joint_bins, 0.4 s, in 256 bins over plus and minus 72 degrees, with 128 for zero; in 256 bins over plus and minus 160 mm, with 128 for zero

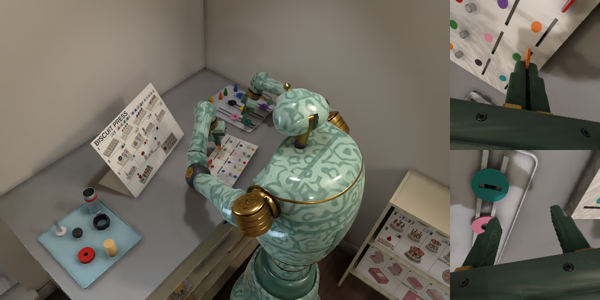R joints 48 53 -31 95 109 -109 26, 523 -332 74, 17 29 -94, -58 81 14, 60. L joints 72 -9 -56 64 106 -124 44, 491 -104 93, -14 -24 -96, 85 47 -24, 2. Torso joints 313. Base. Camera -213 740 1215, 42 -54 -73, -77 -64 2

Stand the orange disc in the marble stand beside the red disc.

145 124 106 115 129 105 166 140 128 129 118 139 124 112 120 0 128 128 128 128
